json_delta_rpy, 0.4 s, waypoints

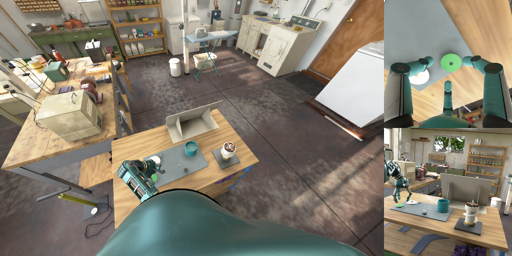R 424 146 916, 0 0 -100, -52 86 0, 68, tips 0 -42 153, 36 21 152, -36 21 153. Base. Camera 103 -19 1713, 60 -16 -78, -26 -97 0

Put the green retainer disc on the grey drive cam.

{"arm": {"position": {"x": -3.0, "y": 9.9, "z": -4.9}, "rotation": {"roll": 0.0, "pitch": 0.0, "yaw": 1.0}, "thumb": {"thumb_x": 0.0, "thumb_y": -0.5, "thumb_z": -0.1}, "index": {"index_x": 0.3, "index_y": -0.3, "index_z": -0.1}, "middle": {"middle_x": -0.3, "middle_y": -0.3, "middle_z": -0.1}}}
